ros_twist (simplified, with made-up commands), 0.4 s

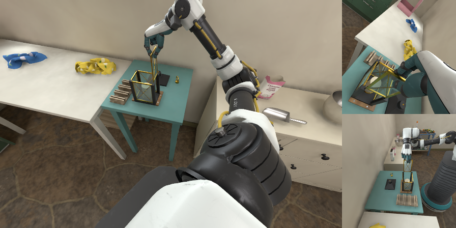R 482 -403 282, 8 6 -99, 86 50 10, 0, tips 15 42 124, 24 54 125, 6 55 125, -10 43 56, -22 42 51. Base. Head -47 51. Camera 73 -60 581, 38 -45 -81, -72 -69 4

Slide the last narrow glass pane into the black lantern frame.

twist: {linear: {x: -0.005, y: -0.002, z: -0.018}, angular: {x: 0.00, y: -0.03, z: -0.02}}
gripper: {position: 0.000}
thumb: {thumb_x: 0.000, thumb_y: 0.000, thumb_z: 0.000}
index: {index_x: 0.000, index_y: 0.000, index_z: 0.000}
middle: {middle_x: 0.000, middle_y: 0.000, middle_z: 0.000}
ring: {ring_x: 0.000, ring_y: 0.000, ring_z: 0.000}
little: {little_x: 0.000, little_y: 0.000, little_z: 0.000}
cmd_vel: {linear: {x: 0.000, y: 0.000}, angular: {z: 0.000}}
head: {pan: 0.00, tilt: 0.00}
